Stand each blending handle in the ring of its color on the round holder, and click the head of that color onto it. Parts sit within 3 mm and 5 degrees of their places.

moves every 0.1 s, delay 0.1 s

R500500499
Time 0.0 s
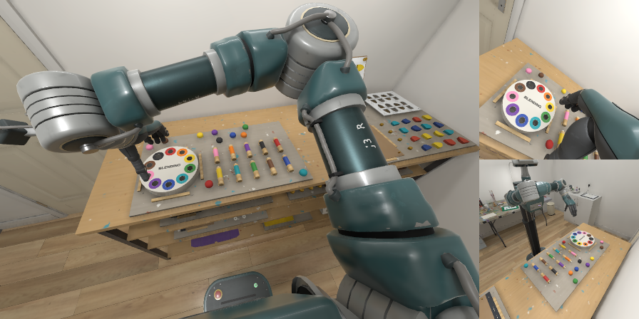C551 R442577315500600500482500598096t515488623i521606624m504606625r487607622l472604602e525524319

R499498499
R499492499e500493500
R499485498e500485500
R500478498e500479500
R500474498e501477500
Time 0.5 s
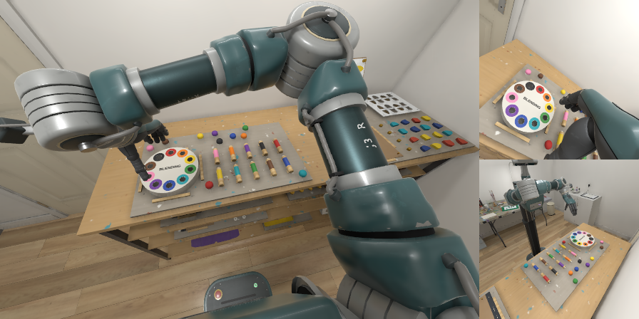C551 R442577315500600499482500598096t515488623i521606624m504606625r487607622l472604602e525523318

R500473499e501477500
R499476499e500478500
R499477499e500479500
R499479499e500480500
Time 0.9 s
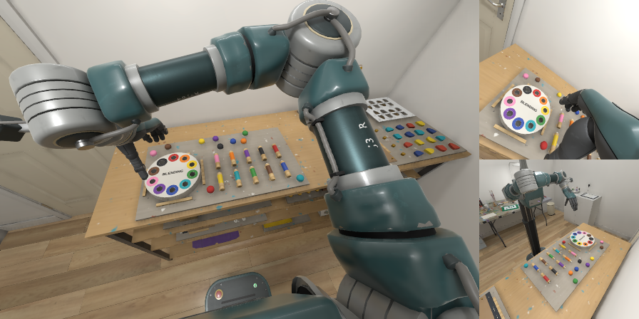C551 R442575315500600499482500598096t515488623i521606624m504606625r487607622l472604602e525522318

R500480499e501481500
R500482499e500482501
R500480498e500480501
R500478498e500478501
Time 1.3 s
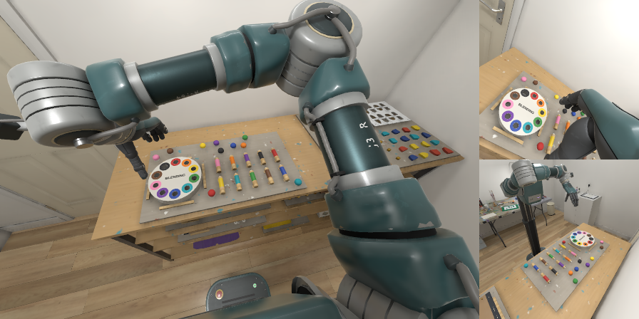C551 R442575315500600499482500598096t515488623i521606624m504606625r487607622l472604602e525523318

R499477498e500477500
R499480499e500480501
R499487499e500484501
R500494499e500492501
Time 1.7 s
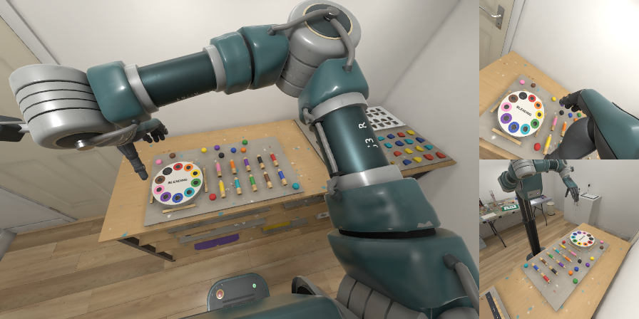C551 R442576315500600500482500598096t515488623i521606624m504606625r487607622l472604602e525523318

hold
hold
hold
R499499498
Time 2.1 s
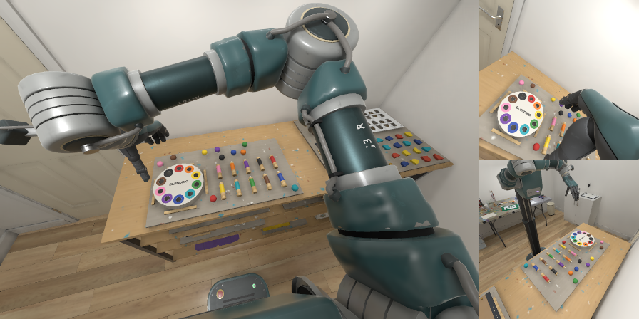C551 R442577315500600499482501598096t515488623i521606624m504606625r487607622l472604602e525524319

hold
B501498506
B502495515
B503492528
B504489539
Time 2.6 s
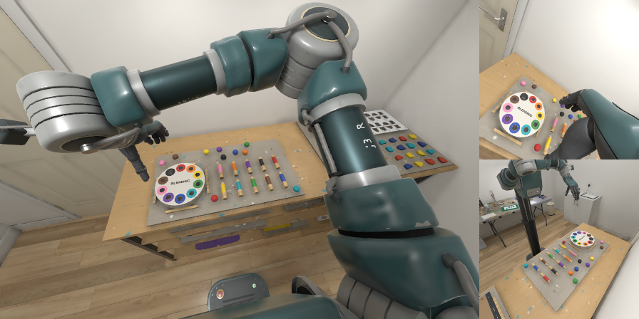C551 R442577315500600500482500598096t515488623i521606624m504606625r487607622l472604602e526523318

B506485550
B507482559
B508480566
B509479572
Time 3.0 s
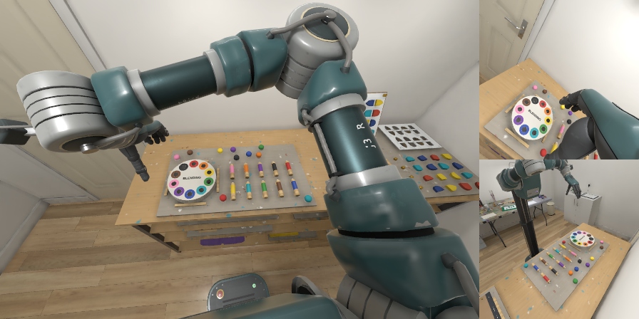C551 R442577315500600499482500598096t515488623i521606624m504606625r487607622l472604602e526524318

B510478578
B511477582
B511476583
B510476582
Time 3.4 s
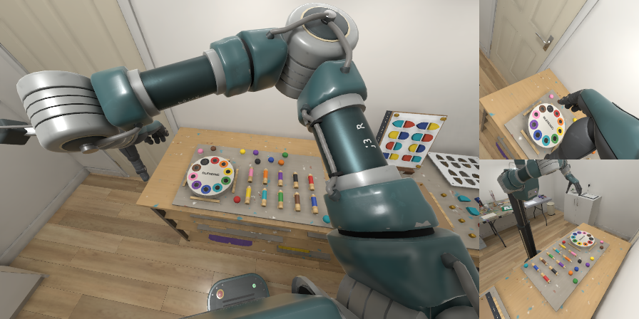C551 R442577315500600499482500598096t515488623i521606624m504606625r487607622l472604602e525523319

B510477581
B510478578
B509479573
B508481566
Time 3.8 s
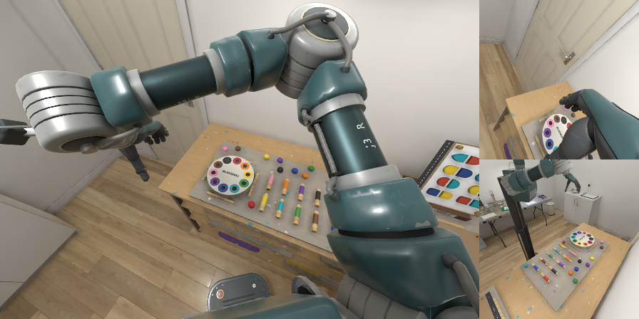C551 R442577315500600500482500598096t515488623i521606624m504606625r487607622l472604602e526523317

B507483558
B506486549
B504489539
B503492527
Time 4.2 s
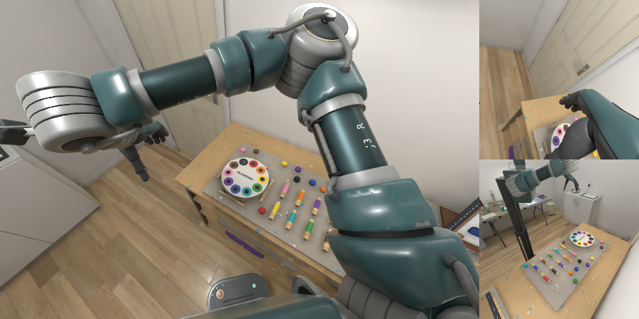C551 R442577315500600499482500598096t515488623i521606624m504606625r487607622l472604602e525523318

B502495516
hold
hold
hold
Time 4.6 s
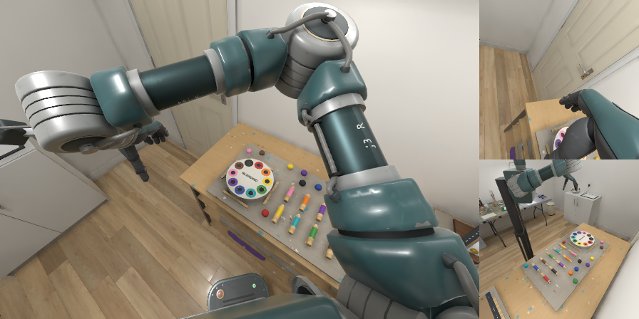C551 R442577314500600499482500598096t515488623i521606624m504606625r487607622l472604602e524523318

hold
hold
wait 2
Ri498500500m500487500r500495501
Ri496500500m500461491r500472499l501485506
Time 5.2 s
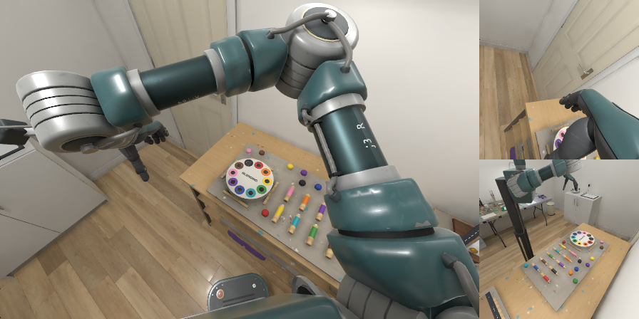C551 R442577315500600499482500598096t515488623i521606624m504606625r487607622l472604602e525523319

Ri495500500m501444468r501440477l505454502
Rm502455454r502443452l507438477
Ri498500500m502479461r505469448l506455454
Rm501495480r502494470l504484459
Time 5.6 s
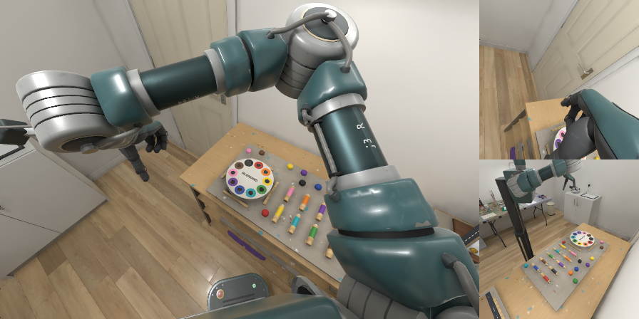C551 R442577315500600499482500598072t515488623i516604624m505545586r490542586l477545592e525523319

Rr500499493l500499480
Rr500500498l501500497
R500503499498500501500t500504501i500496501r500500497l501500497
R503511501492501504500t500510501i500490501
